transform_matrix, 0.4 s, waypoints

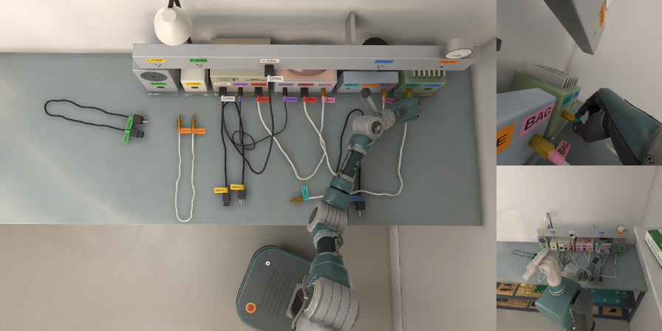R -53 -846 891, -25 -59 -77, -70 -44 56, 0, tips 13 37 124, 15 60 126, 6 45 63, -10 42 56, -22 42 51. Base. Camera 303 -279 2125, 5 -13 -99, -93 -38 0
matrix: 0.666 -0.702 -0.251 -0.053 -0.681 -0.436 -0.588 -0.846 0.304 0.563 -0.769 0.891; gripper: 0.000; thumb: 0.013 0.037 0.124; index: 0.015 0.060 0.126; middle: 0.006 0.045 0.063; ring: -0.010 0.042 0.056; little: -0.022 0.042 0.051
base: 0.000 0.000 0.000

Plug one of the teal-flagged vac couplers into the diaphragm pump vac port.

matrix: 0.669 -0.701 -0.247 -0.052 -0.678 -0.439 -0.590 -0.847 0.305 0.562 -0.769 0.891; gripper: 0.013; thumb: 0.014 0.028 0.124; index: 0.015 0.069 0.125; middle: 0.006 0.046 0.067; ring: -0.010 0.040 0.059; little: -0.022 0.041 0.052
